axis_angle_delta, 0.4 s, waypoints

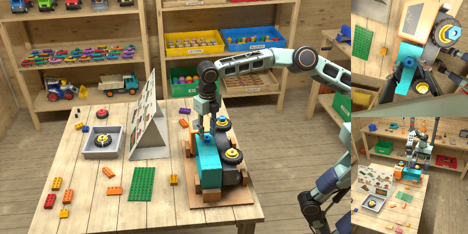R 688 -22 201, 0 0 -100, -81 -59 0, 45. Base. Camera 776 1010 1015, 3 -82 -57, -100 0 -5

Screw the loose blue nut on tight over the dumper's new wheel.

position: 0.0 -0.1 -1.1; rotation: -0.09 -0.59 0.80 0.5
